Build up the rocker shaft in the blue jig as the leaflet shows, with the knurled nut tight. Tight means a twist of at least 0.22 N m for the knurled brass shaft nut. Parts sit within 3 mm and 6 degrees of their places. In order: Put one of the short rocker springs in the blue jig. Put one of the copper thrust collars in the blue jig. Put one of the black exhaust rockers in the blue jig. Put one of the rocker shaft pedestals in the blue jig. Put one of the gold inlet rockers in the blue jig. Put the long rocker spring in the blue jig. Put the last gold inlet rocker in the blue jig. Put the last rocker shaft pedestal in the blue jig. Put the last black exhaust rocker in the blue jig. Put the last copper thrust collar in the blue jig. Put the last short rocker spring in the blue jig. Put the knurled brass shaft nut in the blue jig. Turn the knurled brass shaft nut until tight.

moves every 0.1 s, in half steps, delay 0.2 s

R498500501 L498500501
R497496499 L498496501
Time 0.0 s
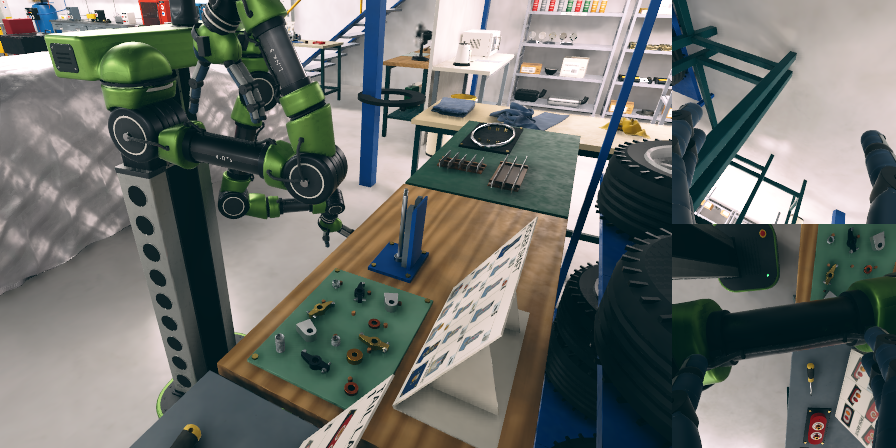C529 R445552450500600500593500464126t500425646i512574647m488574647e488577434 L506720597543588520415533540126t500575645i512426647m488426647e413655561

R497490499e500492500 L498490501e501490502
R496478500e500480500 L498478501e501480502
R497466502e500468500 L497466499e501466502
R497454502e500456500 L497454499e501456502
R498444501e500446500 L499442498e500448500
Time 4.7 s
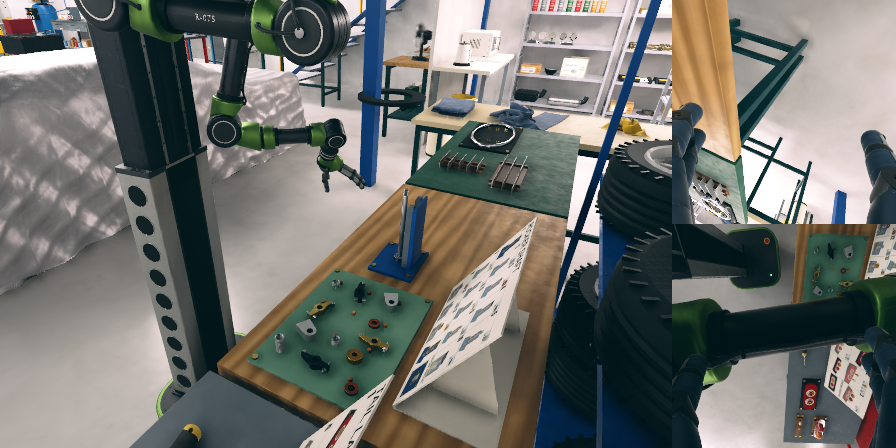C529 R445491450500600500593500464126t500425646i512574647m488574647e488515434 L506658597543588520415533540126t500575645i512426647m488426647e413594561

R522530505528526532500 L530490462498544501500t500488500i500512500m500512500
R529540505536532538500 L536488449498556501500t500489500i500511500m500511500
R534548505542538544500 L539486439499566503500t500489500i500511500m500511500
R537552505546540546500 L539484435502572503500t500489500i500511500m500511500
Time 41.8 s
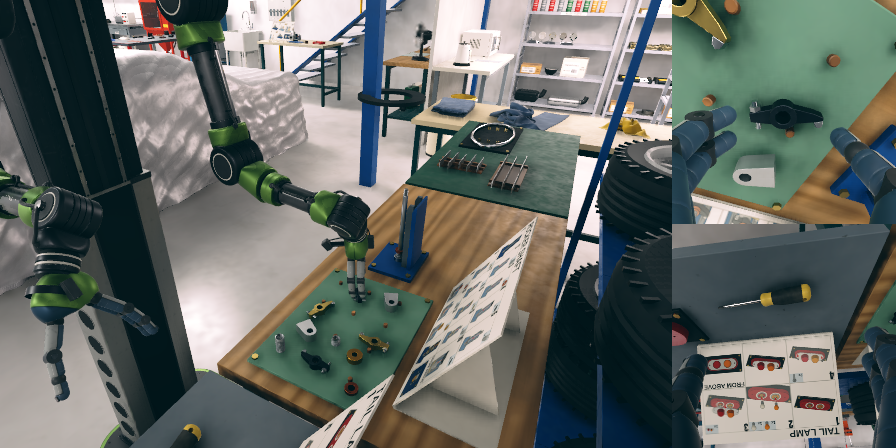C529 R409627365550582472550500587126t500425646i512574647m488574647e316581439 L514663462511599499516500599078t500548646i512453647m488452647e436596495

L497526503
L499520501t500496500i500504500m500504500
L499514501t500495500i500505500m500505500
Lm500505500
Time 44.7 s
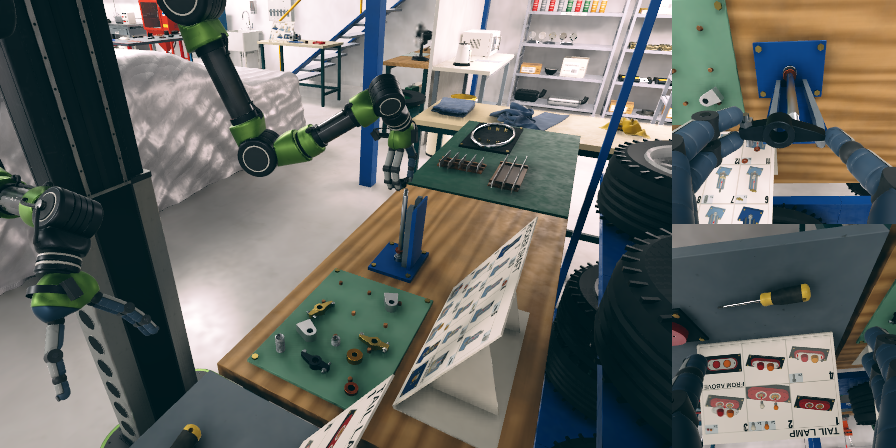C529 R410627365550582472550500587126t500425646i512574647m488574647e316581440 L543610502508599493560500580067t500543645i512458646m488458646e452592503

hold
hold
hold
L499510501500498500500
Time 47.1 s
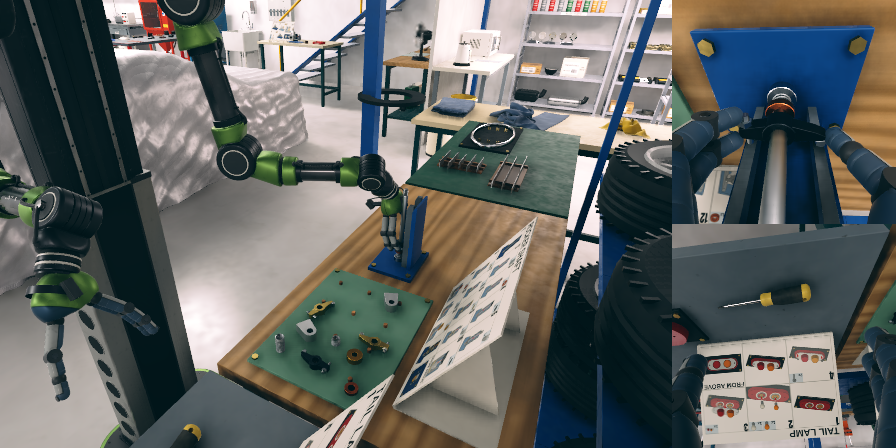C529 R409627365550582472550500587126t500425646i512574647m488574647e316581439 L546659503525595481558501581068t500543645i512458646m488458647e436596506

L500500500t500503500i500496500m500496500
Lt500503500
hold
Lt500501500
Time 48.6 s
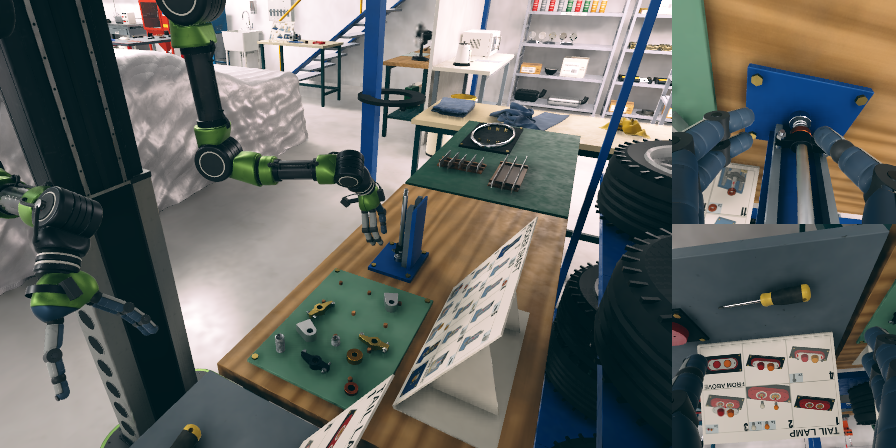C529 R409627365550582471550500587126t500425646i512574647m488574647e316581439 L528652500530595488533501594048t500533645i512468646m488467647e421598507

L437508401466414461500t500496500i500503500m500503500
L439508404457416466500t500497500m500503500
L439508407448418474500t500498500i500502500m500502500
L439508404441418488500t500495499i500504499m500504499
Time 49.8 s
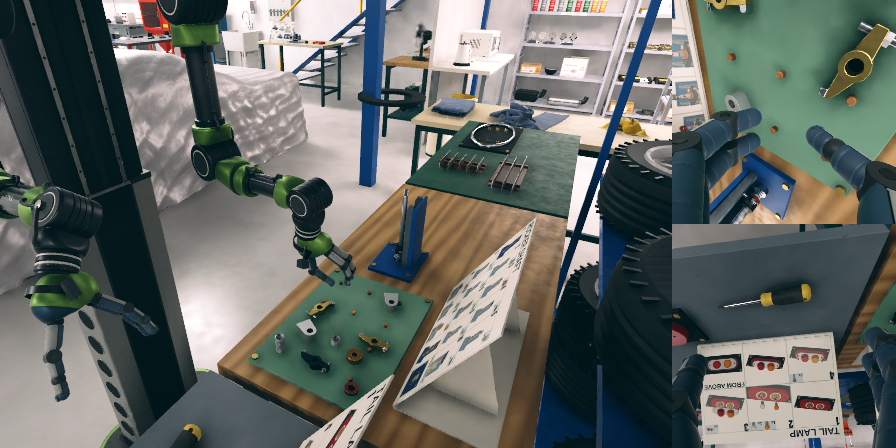C529 R409627365550582472550500587126t500425646i512574647m488574647e316581439 L499655451551586494420550533037t500527646i512473647m488473647e421598506

L442514383496432565500
L451520399515444562500
L461524420528458553500
L475524447533474543500
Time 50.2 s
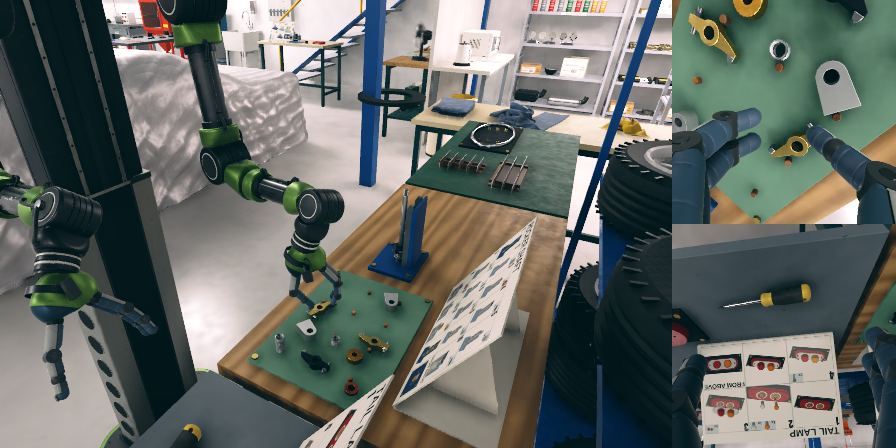C529 R409627365550582472550500587126t500425646i512574647m488574647e316581439 L489657433526597497404525490037t500528646i512473647m488474647e430597497

L485518471532486533500
L492510488521494521500
L497504497512498511500
hold
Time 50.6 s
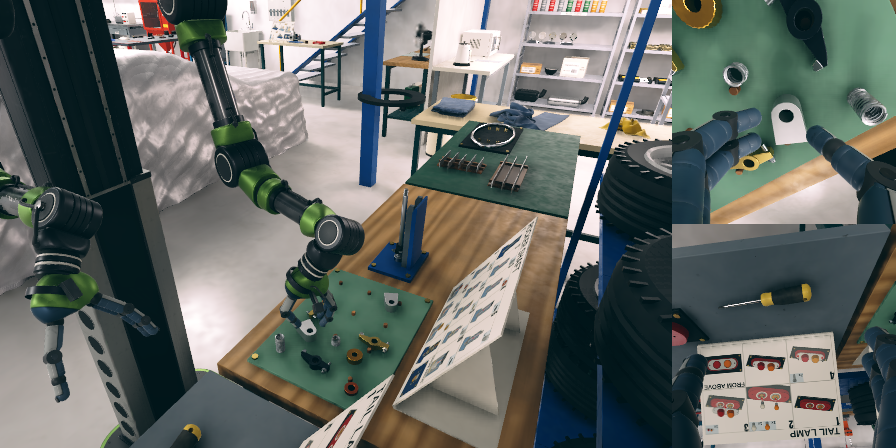C529 R410627365550582472550500587126t500425646i512574647m488574647e316581439 L484662423499599515403503474037t500528646i512473647m488474647e443591482

hold
hold
hold
hold
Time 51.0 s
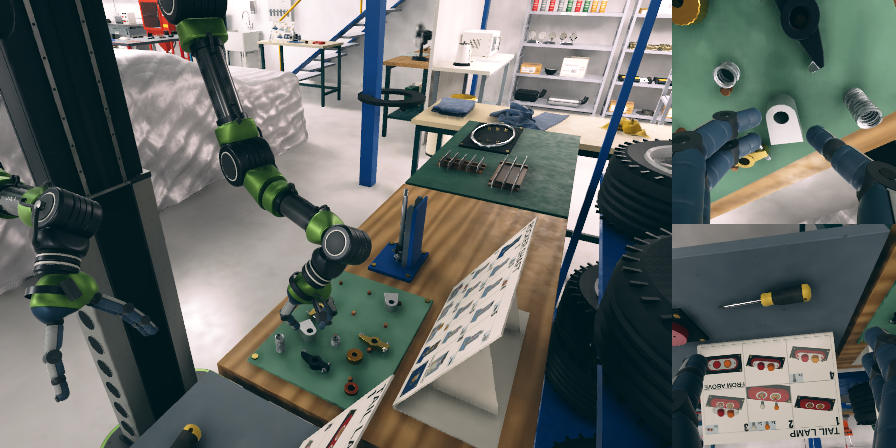C529 R409627365550582472550500587126t500425646i512574647m488574647e316581440 L484662423495598520404500473037t500528646i512473647m488474647e446589478

hold
L500510503
L500520503
L500528503
L500530503
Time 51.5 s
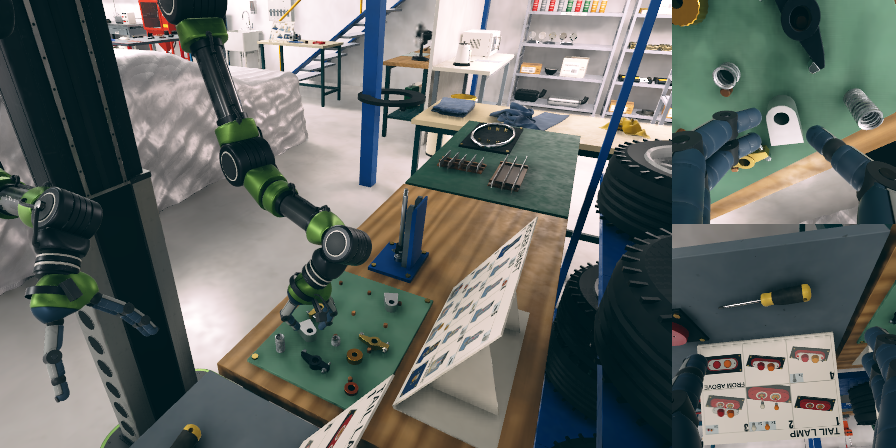C529 R409627365550582472550500587126t500425646i512574647m488574647e316581439 L484663423494598520404500473037t500528646i512473647m488474647e446589478

L500526503
L500522503t500495500i500505500m500505500
Li500506500
L499508501t500495500m500506500
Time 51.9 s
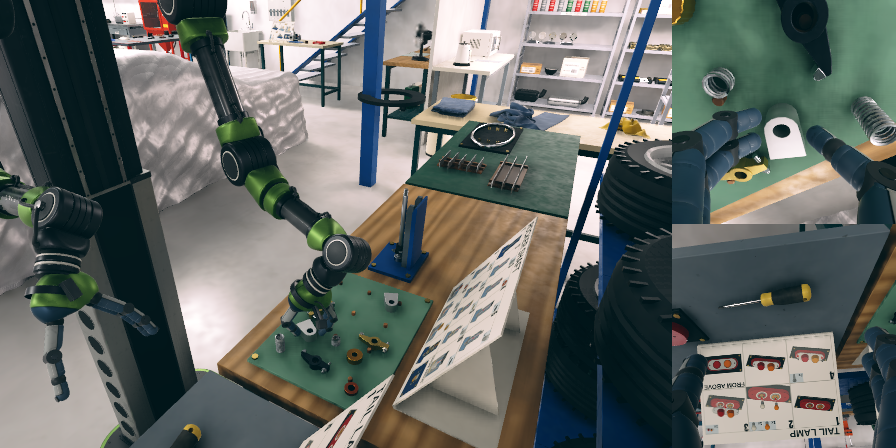C529 R409627365550582472550500587126t500425646i512574647m488574647e316581439 L484668423494598520404500473037t500528646i512473647m488474647e447588477

Lt500495500i500506500m500506500
Lt500499500i500506500m500502500
Li500506500m500500499
Lt500496499i500503499m500504499
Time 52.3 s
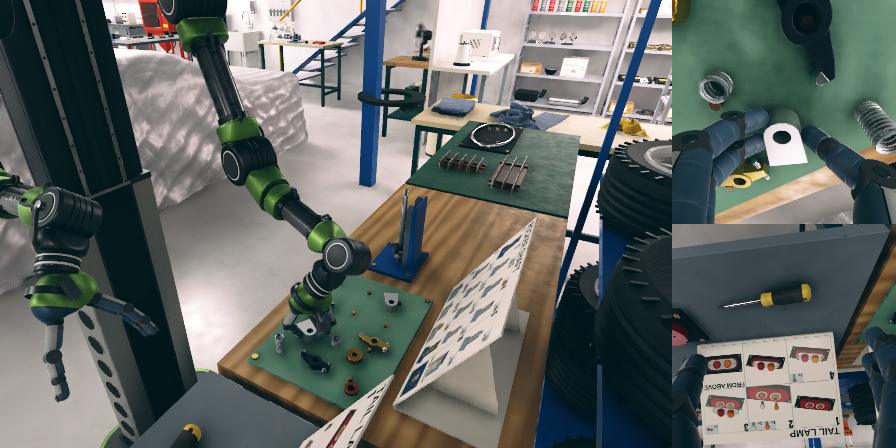C529 R409627365550582472550500587126t500425646i512574647m488574647e316581440 L484669423495598520404500473026t500522646i512479647m488479647e448588476

Lt500490497i500505498m500508498
L500496503499500499500t500488496i500505497m500509498
L500472503489502491500m500508498
L501446507477504483500i500506498
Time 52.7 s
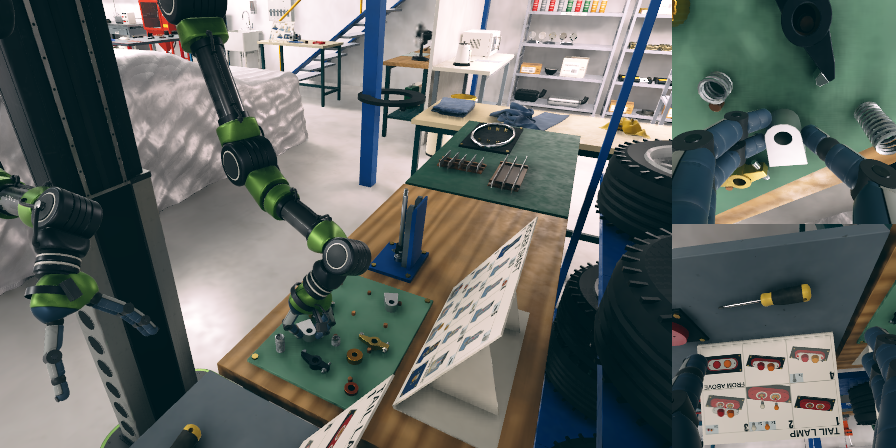C529 R409627365550582472550500587126t500425646i512574647m488574647e316581440 L484669423495598520404500473024t500522646i512481647m488480647e448588476

L507428520464516468500m500509497
L515422538457528455500i500507498
L524426554457538442500t500489497i500508498m500511497
L532430563463544434500t500488496i500509497m500512496
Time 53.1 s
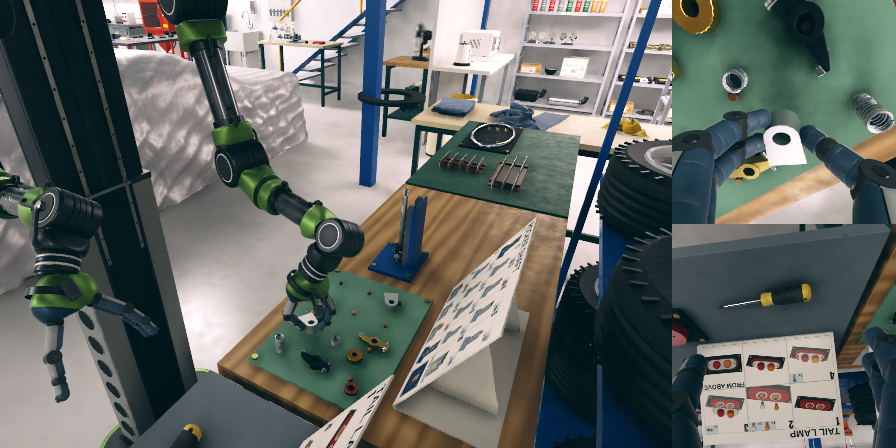C529 R410627365550582472550500587126t500425646i512574647m488574647e316581440 L485662424506600508403507477024t500521645i512481646m488479647e442592483

L541434571477550432500t500487496
L546436574496556432500i500509497
L552436577515560436500m500512496
L556438579533560441500
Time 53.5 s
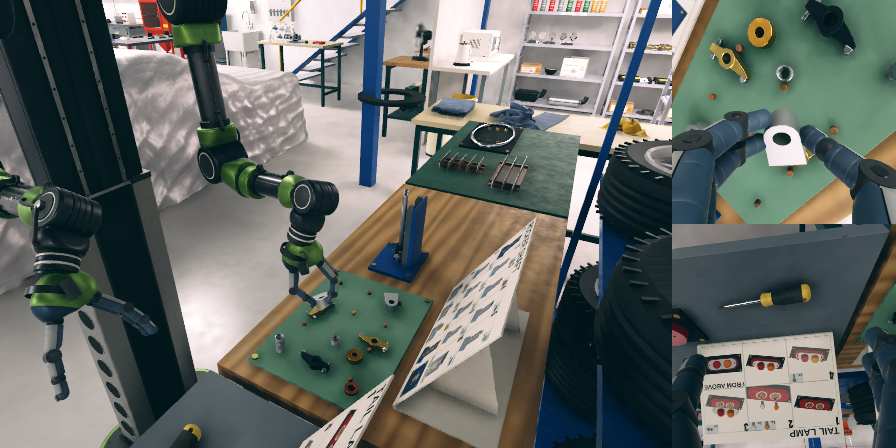C529 R409627365550582472550500587126t500425646i512574647m488574647e316581440 L491651433538591484407538496023t500521645i512482646m488479647e426598501

L556438579544560447500
L556440579554560452500
L556440576558560457500
L556442576562560461500
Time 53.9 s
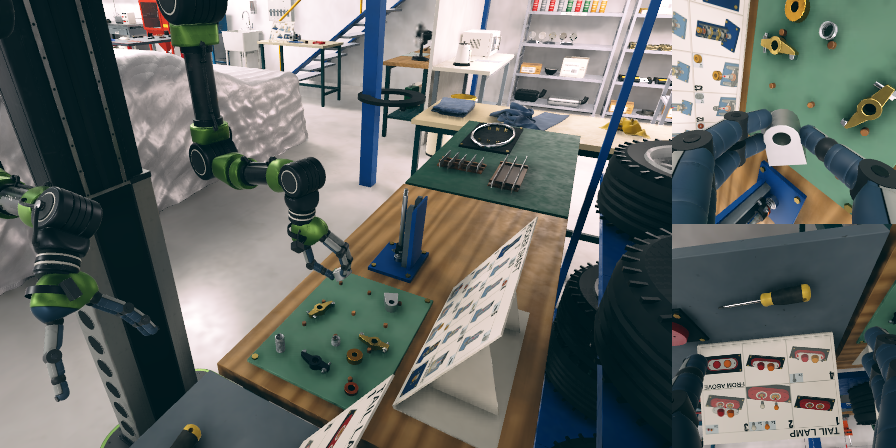C529 R409627365550582472550500587126t500425646i512574647m488574647e316581440 L501641445559579480428562532023t500521645i512482646m488479647e418598508

L555442574563562466500
L555444574564562470500
L555444574567562479500
L555442574567564486500
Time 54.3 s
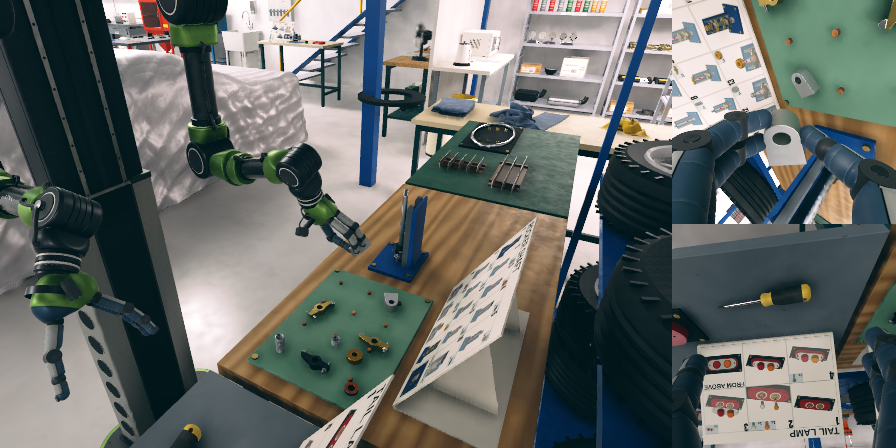C529 R409627365550582472550500587126t500425646i512574647m488574647e316581439 L510632457568571482459557571023t500521645i512482646m488479647e416598510

L556442573568564496500
L558442572566566506500
L558444572563566519500
L558444572558566529500
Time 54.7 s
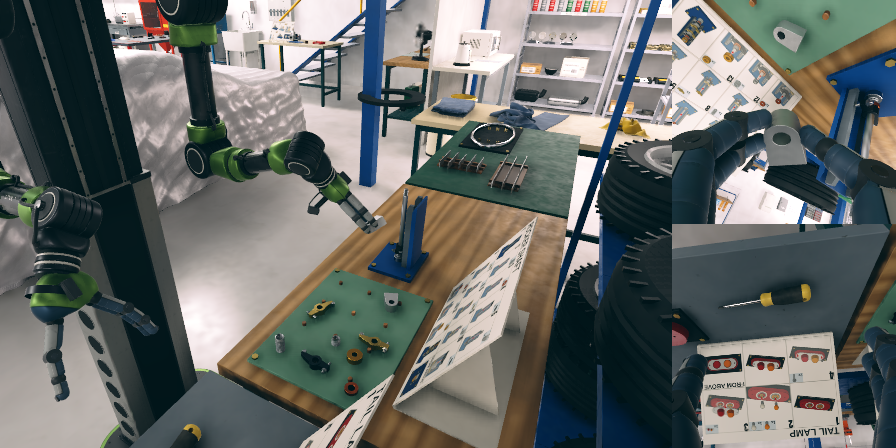C529 R409627365550582472550500587126t500425646i512574647m488574647e316581440 L518623468567573483492529595023t500521645i512482646m488479647e415598510

L559448573550566539500
L562450576543566545500
L566452581535568549500
L572456588528568547500
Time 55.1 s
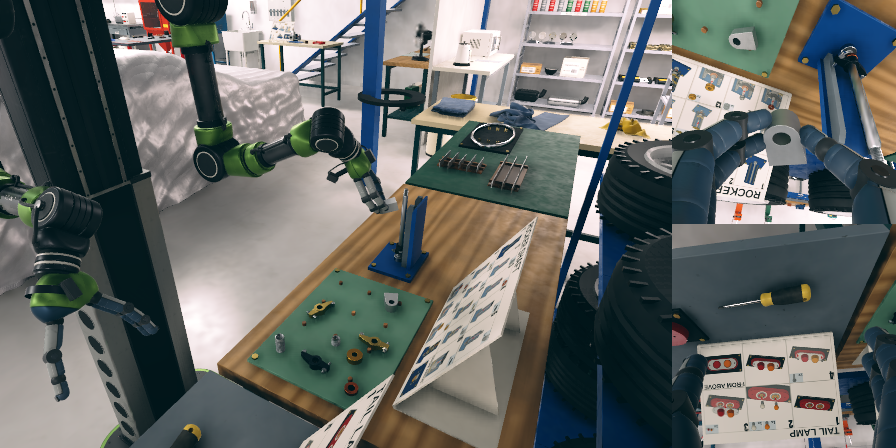C529 R409627365550582472550500587126t500425646i512574647m488574647e316581440 L527615479548587486526502597023t500520645i512482646m488479647e422598506

L572466594519566534500
L569476594511558522500
L557488580506542510500
L543494564503524503500
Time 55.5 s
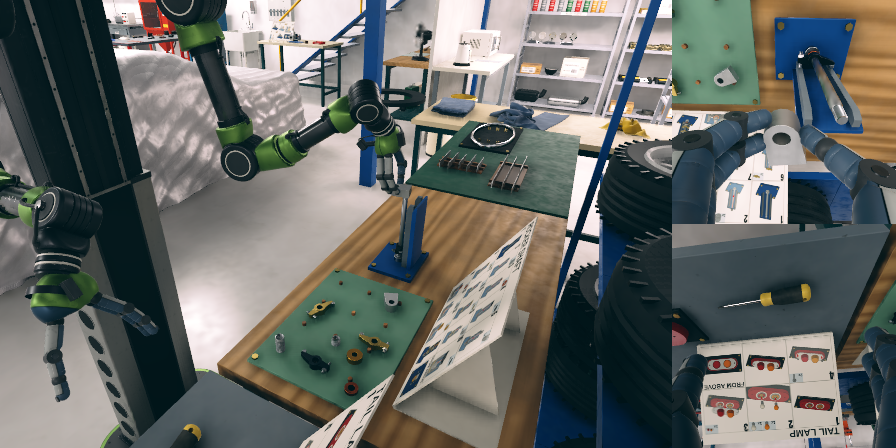C529 R410627365550582472550500587126t500425646i512574647m488574647e316581440 L538609492520597487559499581023t500520645i512482646m488479647e440595502

L526498541500512500500
hold
hold
hold
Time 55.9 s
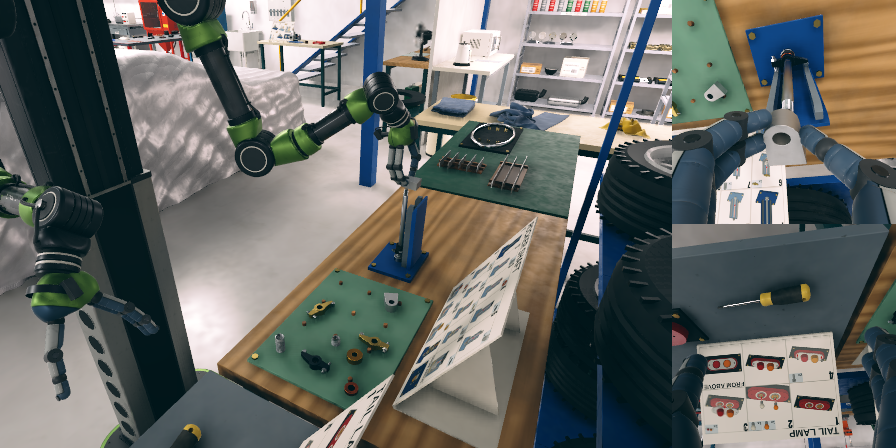C529 R410627365550582472550500587126t500425646i512574647m488574647e316581440 L545608502515598485570500571023t500520645i512482646m488479647e448593505

hold
L496508501497496497500
L496518501495496497500
L496528501
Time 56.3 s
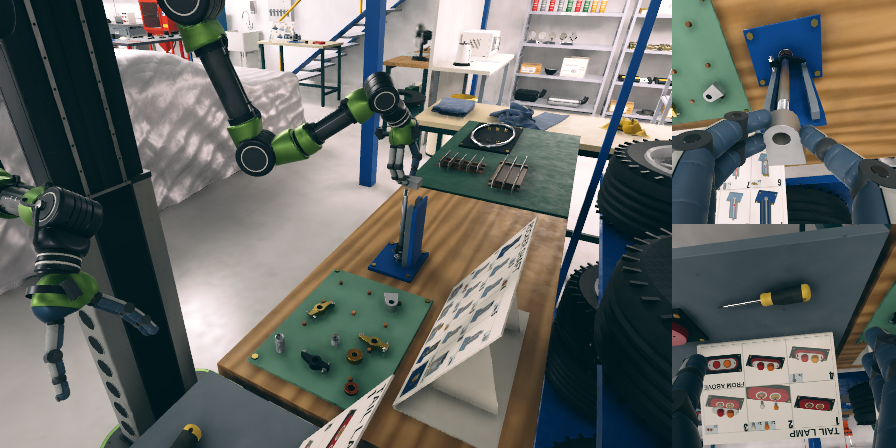C529 R410627365550582472550500587126t500425646i512574647m488574647e316581439 L546608502515598485570500571023t500520645i512482646m488479647e448593505

L496532501
L496534501
L497534500
L497536500499498499500
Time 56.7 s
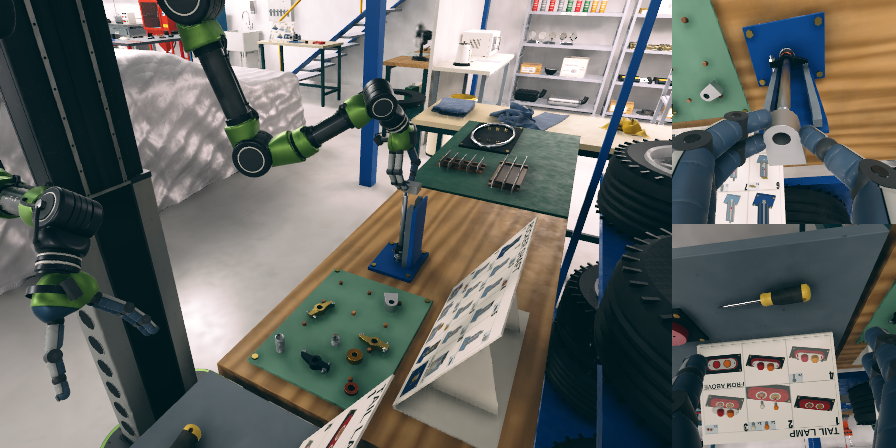C529 R410627365550582472550500587126t500425646i512574647m488574647e316581439 L545613503516597483569501572023t500520645i512482646m488479647e446594505

L499538501
L497546503496500496500
L497558503495500494500
L496580501493500493500m500513496
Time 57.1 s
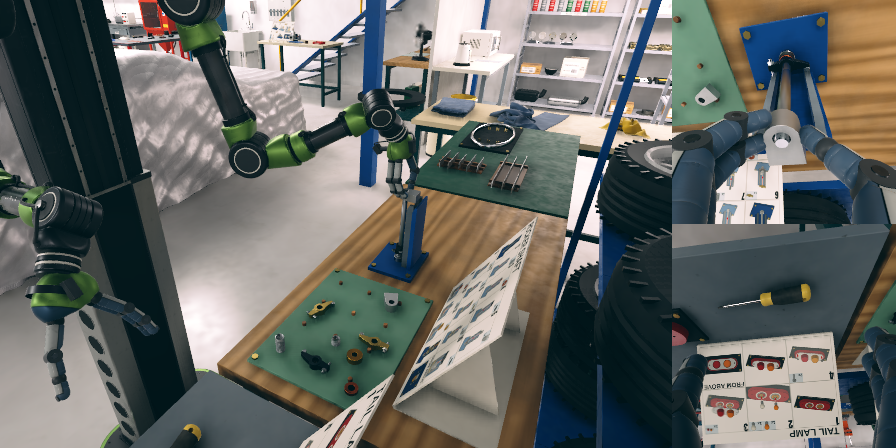C529 R410627365550582472550500587126t500425646i512574647m488574647e316581439 L545619503517597483569501573023t500520645i512482646m488479647e444595506

L496598501493500493500
L496614501495500494500
L497618500496500496500
L497610500
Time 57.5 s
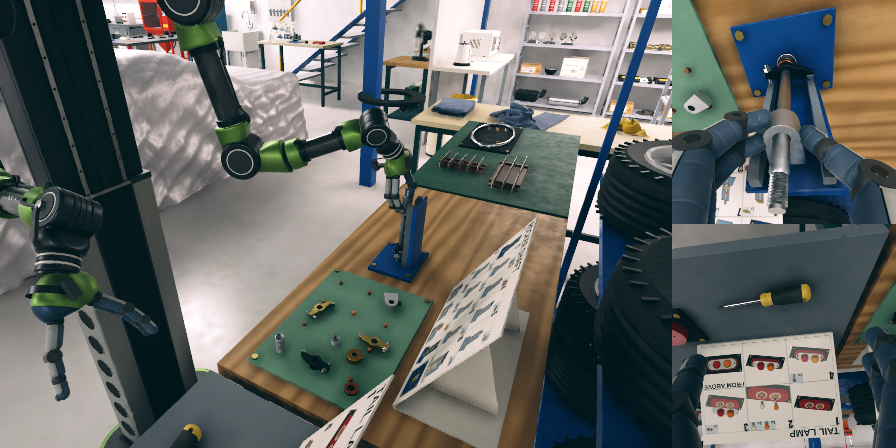C529 R409627365550582472550500587126t500425646i512574647m488574647e316581439 L545632503520596479569501572023t500520645i512482646m488479647e439596506

L497596500
L497576500
L497556500t500491497i500506498m500510497
L497534500t500497499i500502499m500503499
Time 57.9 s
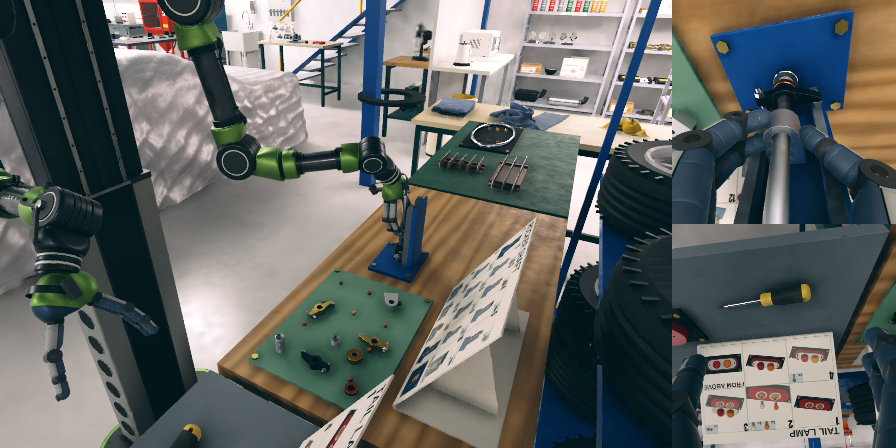C529 R409627365550582472550500587126t500425646i512574647m488574647e316581439 L545649503521595478569502572023t500520645i512482646m488479647e435597507

Lt500501500i500499500m500499500
Lt500502500i500498500m500498500
Lt500503500i500497500m500497500
Lt500503500i500497500m500497500
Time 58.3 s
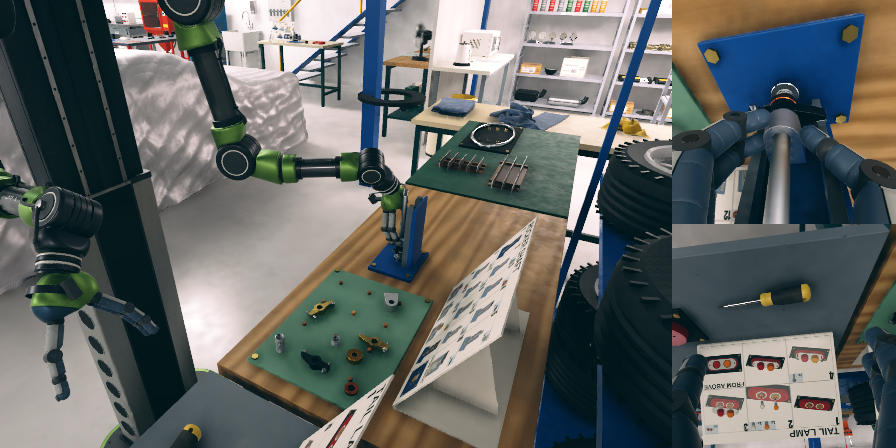C529 R410627365550582472550500587126t500425646i512574647m488574647e316581439 L545655503521595478569501572026t500522645i512481646m488478647e435597507

hold
Lt500501500i500497500
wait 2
L487478512m500501499
L470458524t500504500i500496500m500497499
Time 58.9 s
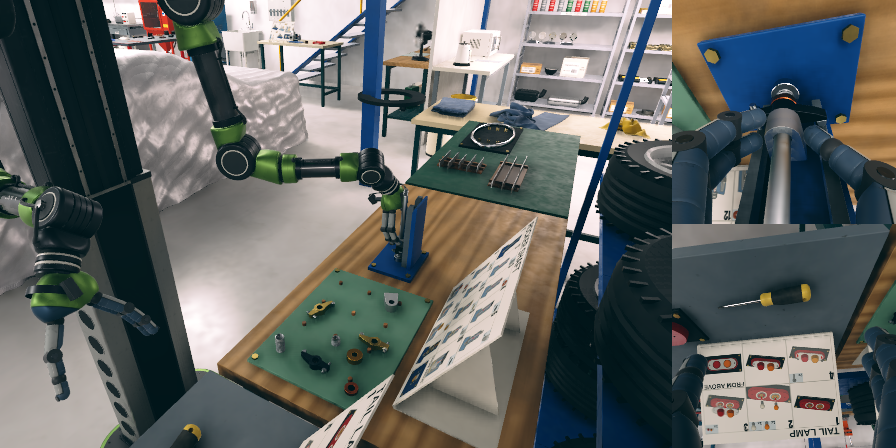C529 R409627365550582472550500587126t500425646i512574647m488574647e316581439 L545655503521595478569501572032t500525645i512476646m488475647e435597507

L436452527501500501500t500513500i500487500m500488499
L407460518503502503500t500521500i500480500m500480500
L389480478504504504500i500482500m500482500
L388498431505506506500
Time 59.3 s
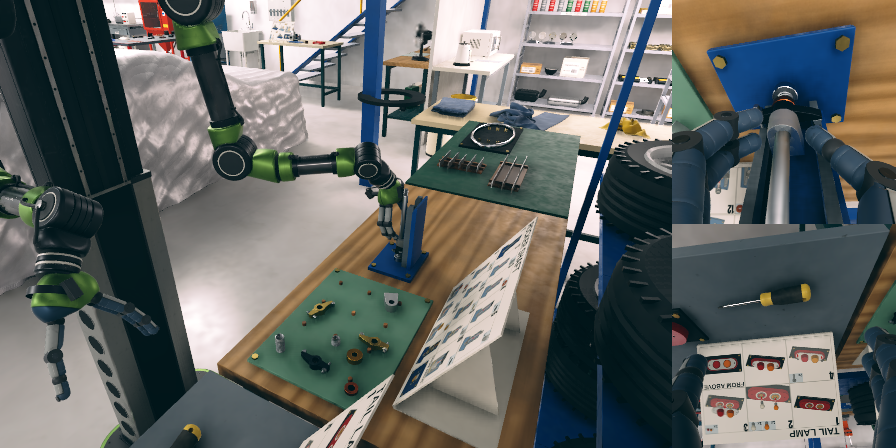C529 R410627365550582472550500587126t500425646i512574647m488574647e316581439 L542651505521595478569501572039t500529645i512472647m488472646e431597507

L395512390508508506500
L403520372509508508500
L406524364511510509500
L408524363509510510500
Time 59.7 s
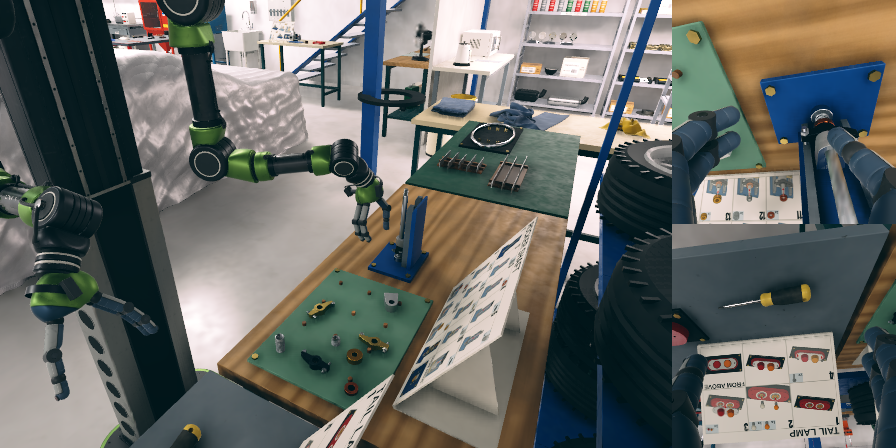C529 R409627365550582471550500587126t500425646i512574647m488574647e316581439 L525649498518596481571501571074t500546645i512455647m488455646e417598508

L408524363509510510500
L408524363508508509500
L408526365508508509500
L412528370507508507500
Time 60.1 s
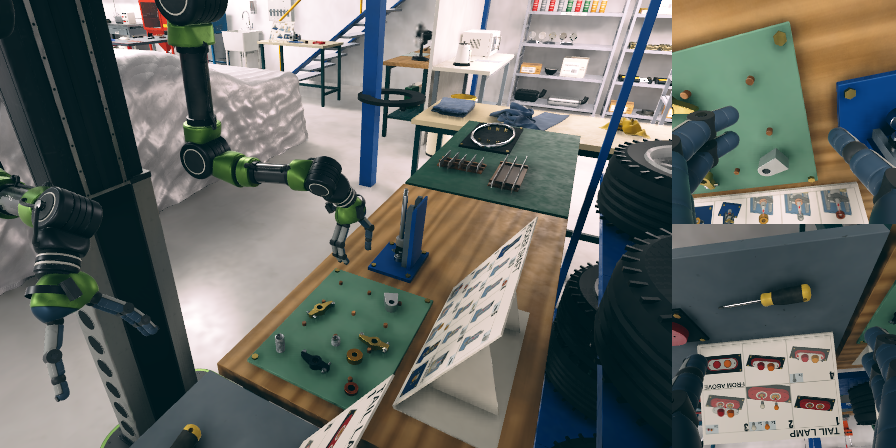C529 R409627365550582472550500587126t500425646i512574647m488574647e316581439 L510653476513598486574500567074t500546645i512455647m488455646e412598511

L421530383507506507500
L433532399505506506500
L451536426
L466536450
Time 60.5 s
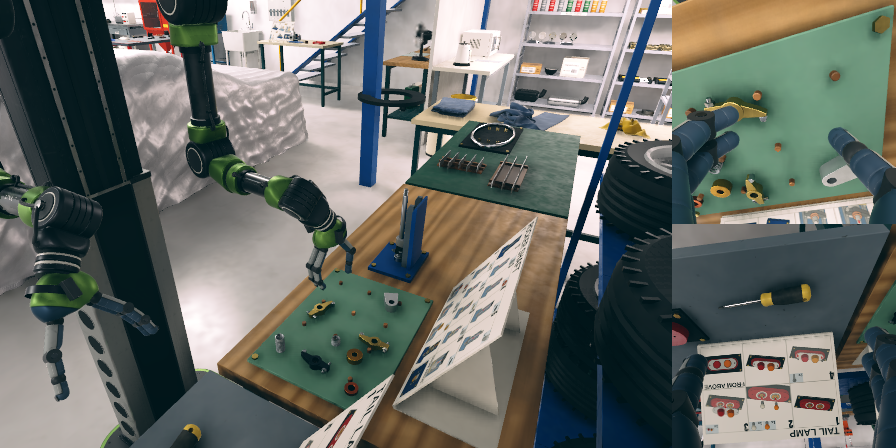C529 R409627365550582472550500587126t500425646i512574647m488574647e316581439 L496657456509599490577499564074t500546645i512455647m488455646e416598510

L482528473
hold
hold
hold
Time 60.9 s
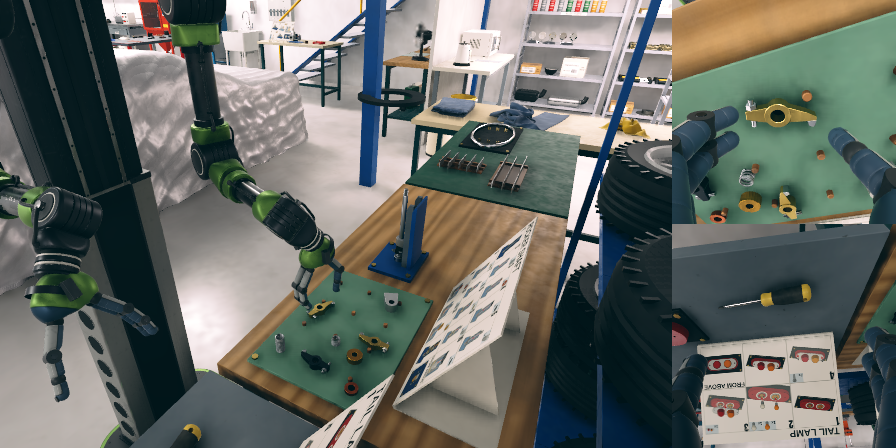C529 R409627365550582472550500587126t500425646i512574647m488574647e316581439 L490662446507599492578499563074t500546645i512455647m488455646e419598507

hold
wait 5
L501512501
L501522501
L503530503
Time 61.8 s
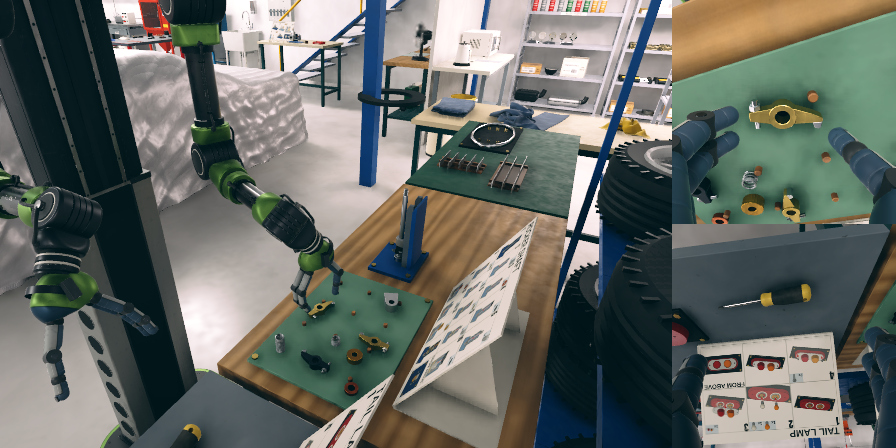C529 R409627365550582472550500587126t500425646i512574647m488574647e316581439 L489663446507599492578500563074t500546645i512455647m488455646e419598507

L500530503500498500500
L500526503
L499522501t500496500i500504500m500505500
L500514500t500495500i500505500
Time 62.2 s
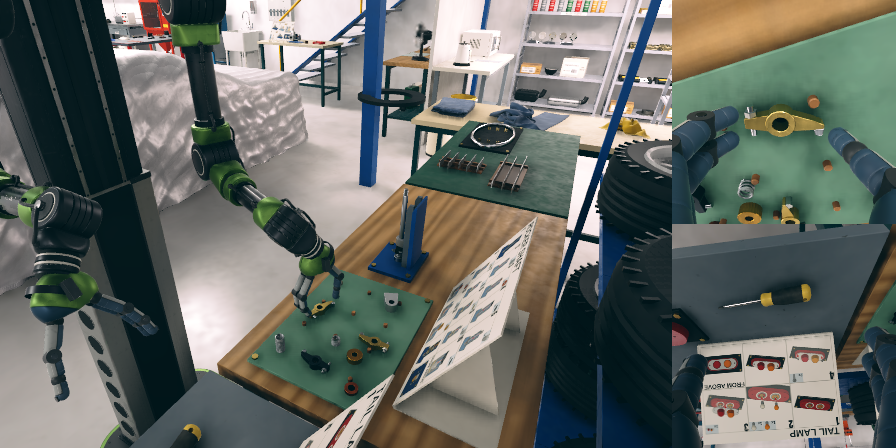C529 R409627365550582472550500587126t500425646i512574647m488574647e316581439 L490667446507599492578500563074t500546645i512455647m488455646e420598506

L500508500t500495500i500505500m500505500
Lt500501500i500505500m500501500
Lt500497500i500502500m500502500
Lt500493500i500505500m500505500
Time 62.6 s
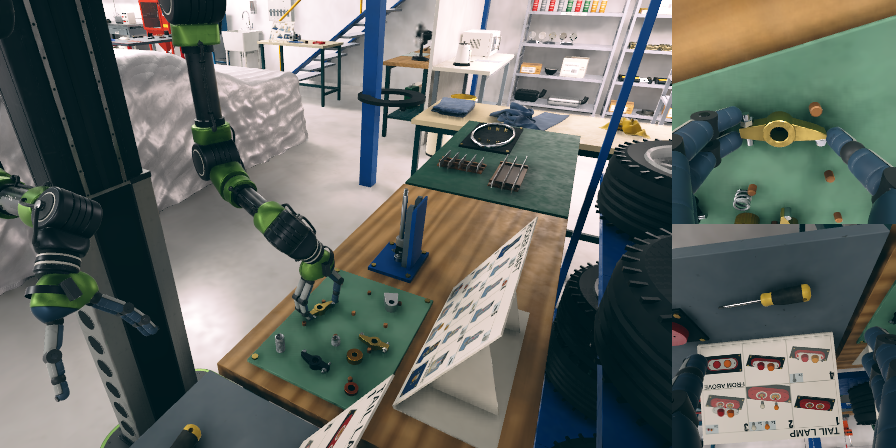C529 R409627365550582472550500587126t500425646i512574647m488574647e316581439 L490670446507599492577500563069t500544645i512458647m488458646e420598506

L501496501t500489499i500506500m500507500
L500474503
L502446506t500490499i500508499m500508499
L519414521500498500500
L539394541500494500500
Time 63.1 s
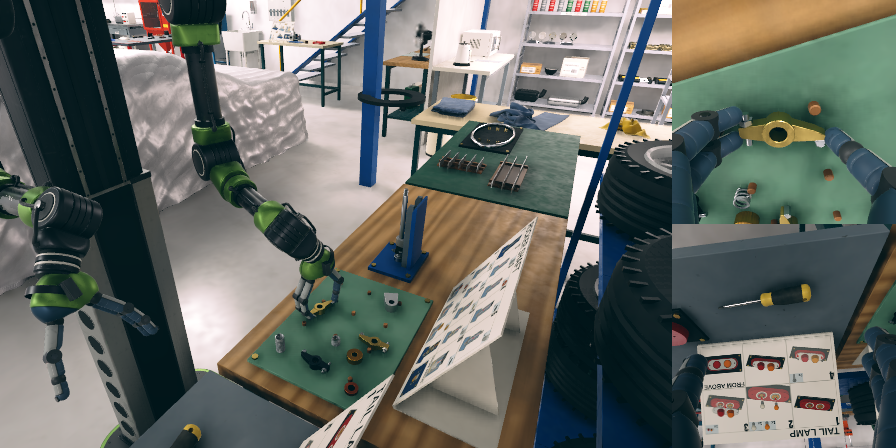C529 R409627365550582472550500587126t500425646i512574647m488574647e316581439 L490669446507599492577500563068t500542645i512458647m488458647e420598506

L560386562500492500500
L573388577500490500500
L581392583500488500500
L585394587501488499500
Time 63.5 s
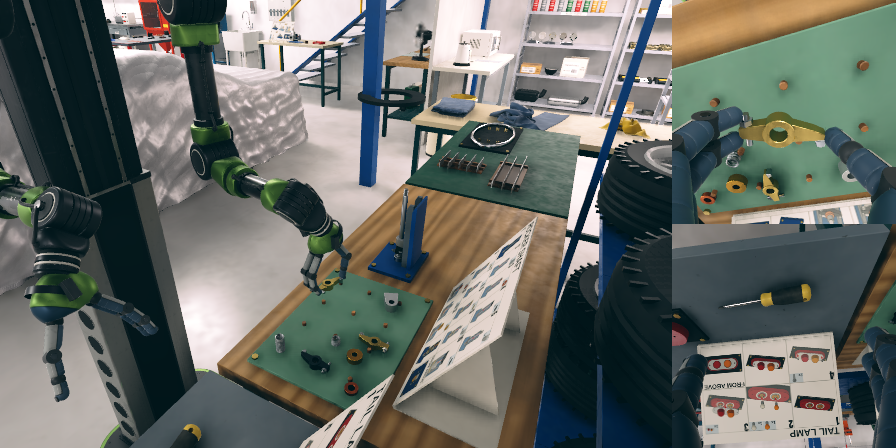C529 R409627365550582472550500587126t500425646i512574647m488574647e316581440 L496653452507599492576500566067t500542645i512458646m488458646e419598507

L587396589501486499500
L588396590501486499500
L588396590501486499500
L588396590501486499500
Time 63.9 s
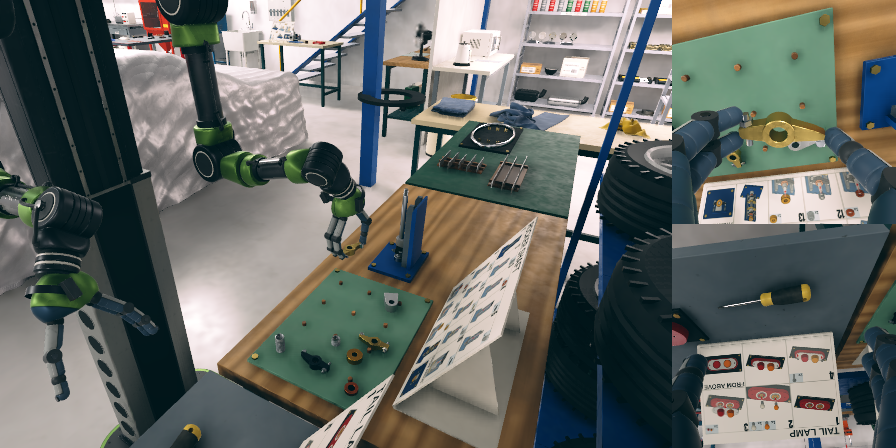C529 R409627365550582472550500587126t500425646i512574647m488574647e316581440 L510636466507599492571501571067t500542645i512458646m488458646e422598505

L589400592501486499500
L589406595503486500500
L593416596501488499500
L593430596501490499500
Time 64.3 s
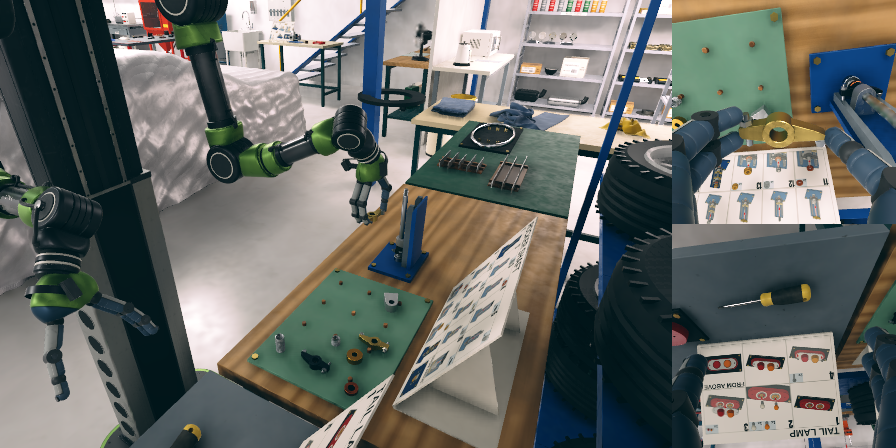C529 R409627365550582472550500587126t500425646i512574647m488574647e316581440 L524620480508599492565501576067t500542645i512458646m488458646e432597502

L586452592501492499500
L577472581501492499500
L561488566
L545496551
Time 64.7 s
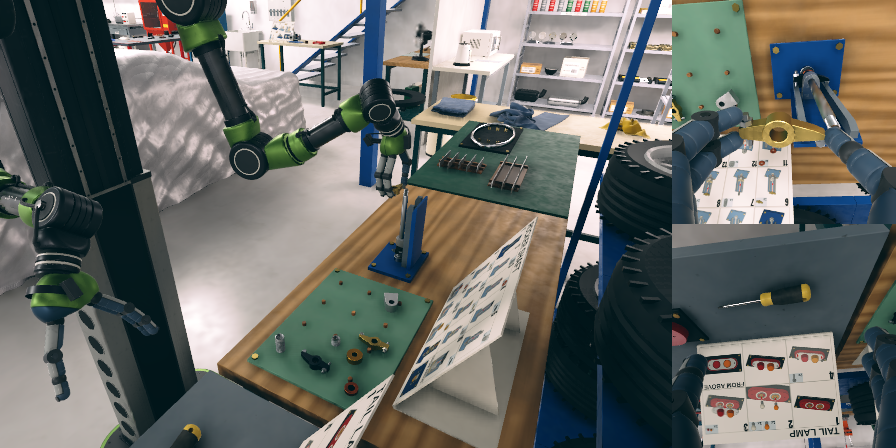C529 R410627365550582472550500587126t500425646i512574647m488574647e316581440 L538610495508599493561500579067t500542645i512458646m488458646e446594501

L525498531
L512498516
L504496504500500500500
hold
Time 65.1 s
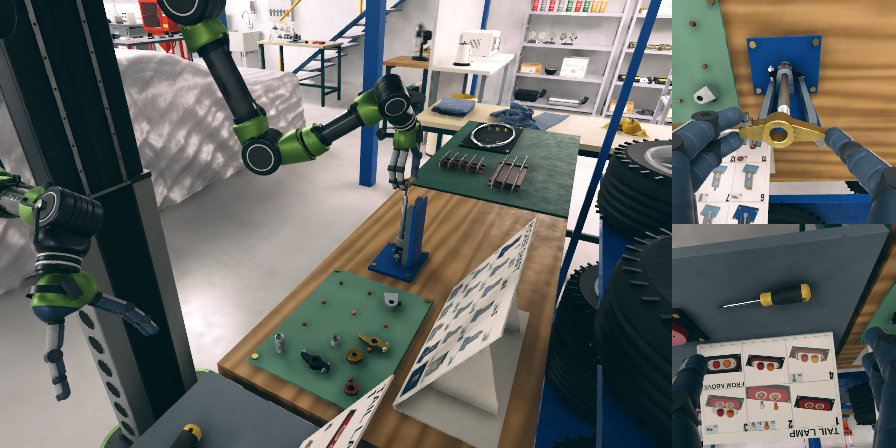C529 R410627365550582472550500587126t500425646i512574647m488574647e316581440 L546610502509599494560500580067t500542645i512458646m488458646e453591503

L497498500
hold
hold
hold
hold
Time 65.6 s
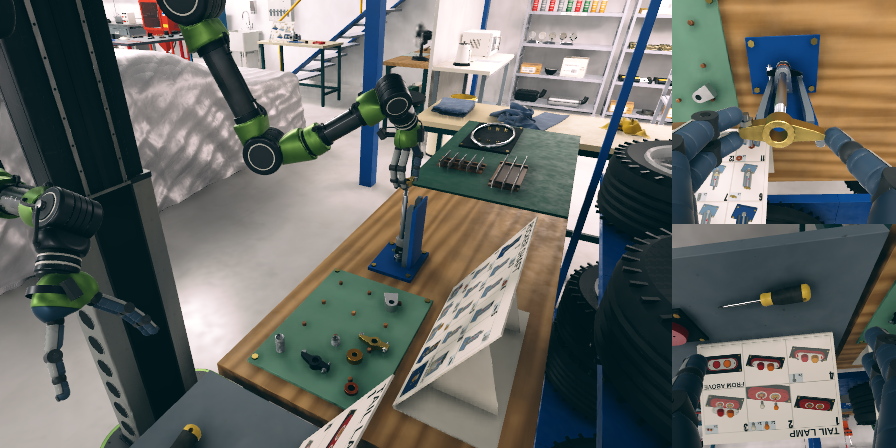C529 R410627365550582472550500587126t500425646i512574647m488574647e316581439 L546610503508599494560500580067t500542645i512458646m488458646e454591503

L494496500
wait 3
L497510500
L499522501499498501500
L499532501
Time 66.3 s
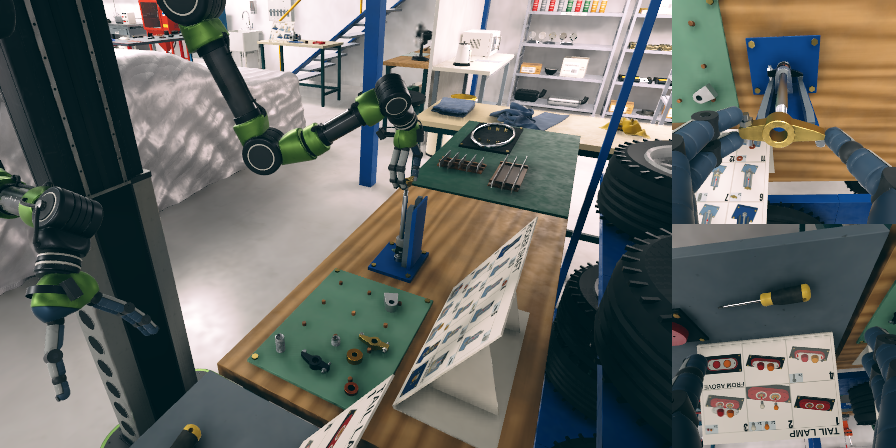C529 R410627365550582472550500587126t500425646i512574647m488574647e316581439 L546610503508599494560500580067t500542645i512458646m488458646e454591503

L499534501
L499534501499500499500
L496536501499500496500
L496538501495500491500
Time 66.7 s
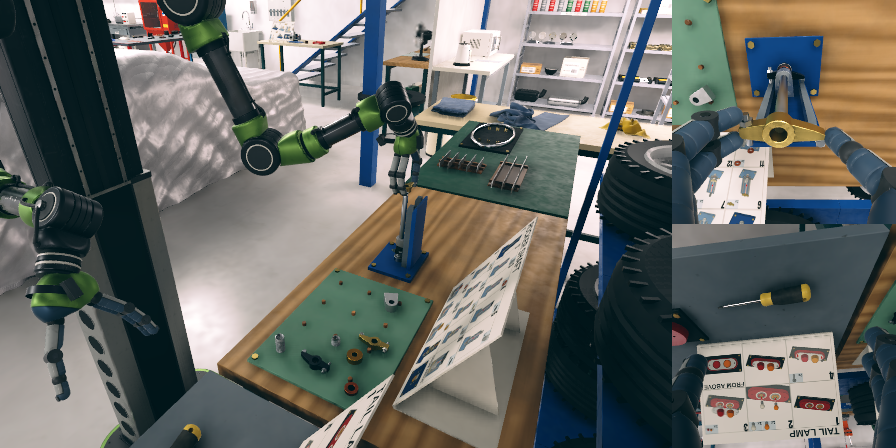C529 R410627365550582472550500587126t500425646i512574647m488574647e316581439 L546615503508599493559501581067t500542645i512458646m488458646e453592503

L496544501492500488500
L496556501488500484500
L494574502486500481500
L494594502484500479500
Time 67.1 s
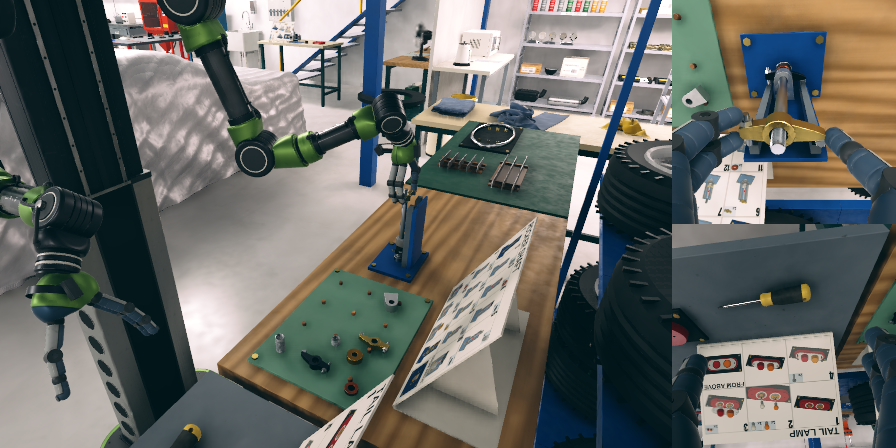C529 R410627365550582472550500587126t500425646i512574647m488574647e316581440 L546621503512599491559501581067t500543645i512458646m488458646e449593504

L494610502486500481500
L496610501490500485500
L497602500
L497582500
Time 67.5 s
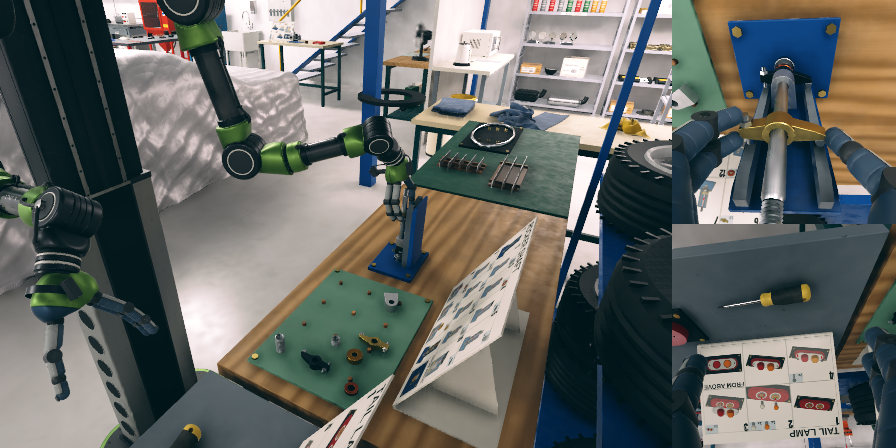C529 R409627365550582472550500587126t500425646i512574647m488574647e316581439 L546636503521596483559501581067t500543645i512458646m488458646e440596506

L497564500t500493500i500506500m500506500
L497538500t500498500i500502500m500502500
Lt500501500i500499500m500499500
Lt500502500i500498500m500498500
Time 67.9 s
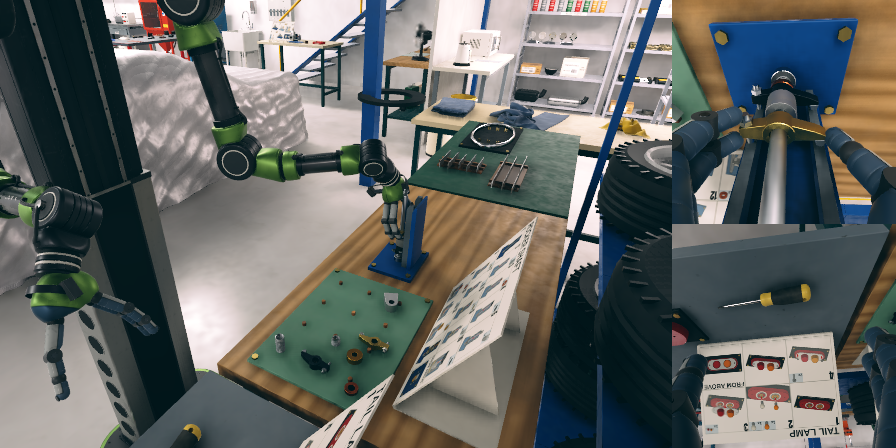C529 R409627365550582472550500587126t500425646i512574647m488574647e316581439 L546649503524595481559501581068t500543645i512458646m488458646e436596506

L499500499t500503500i500496500m500496500
Lt500503500
hold
hold
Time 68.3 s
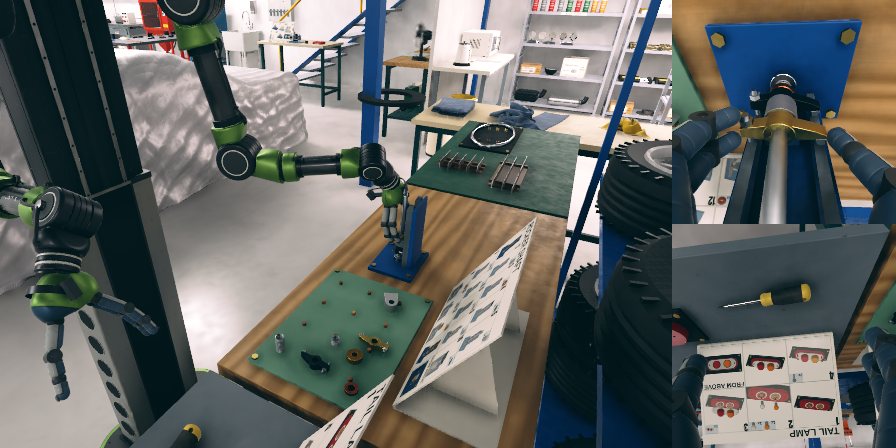C529 R409627365550582472550500587126t500425646i512574647m488574647e316581439 L546651503524595481559501581073t500546645i512456646m488456647e436597506

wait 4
L499498501
hold
hold
L485478510
L468458521t500495500i500505500m500504500
L433450524501502501500t500488500i500513500m500512500
L403458514t500488500m500512500
